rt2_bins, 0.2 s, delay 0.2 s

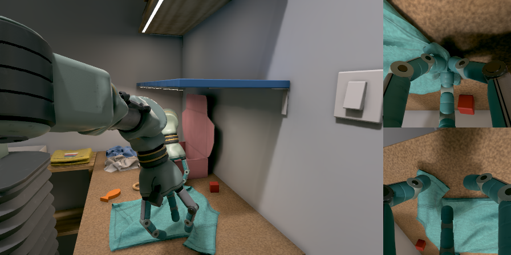R 539 -169 90, 26 0 -96, -73 65 -20, 47, tips 0 -32 146, 27 16 146, -27 16 146. L 605 180 30, 10 -28 -96, -5 96 -28, 3, tips 0 9 144, 8 -4 143, -9 -5 144. Base. Camera 465 -637 385, 23 96 -17, 97 -23 1

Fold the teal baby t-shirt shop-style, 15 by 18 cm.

0 106 135 137 131 135 113 150 128 126 128 130 128 128 126 129 128 128 128 128 128 128 128 239 128 128 128 128 128 128 128 128 128 128 128 128
